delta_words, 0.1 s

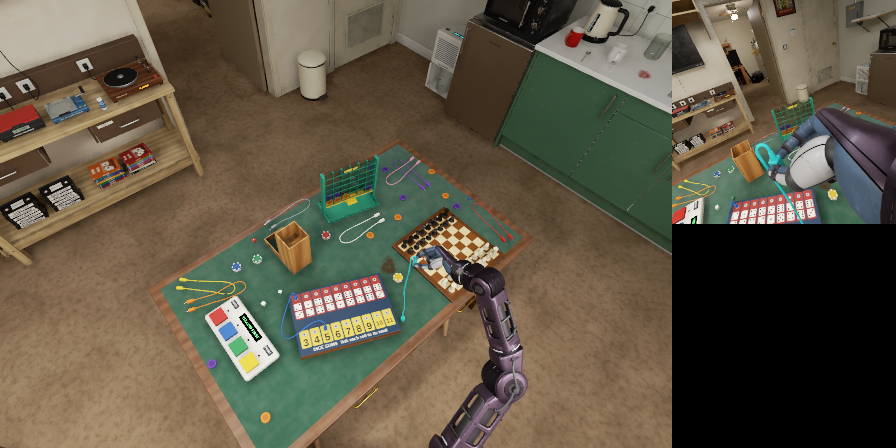R 229 923 539, -81 57 9, 11 0 99, 2, tips 13 29 104, 14 50 105, 6 38 55, -8 35 49, -18 34 44. Base. Camera 1472, 0 81 59, 100 0 0

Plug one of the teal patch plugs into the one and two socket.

R right 2 close 2t501506498i500495499m500500500r499499500l500500500 B500501500
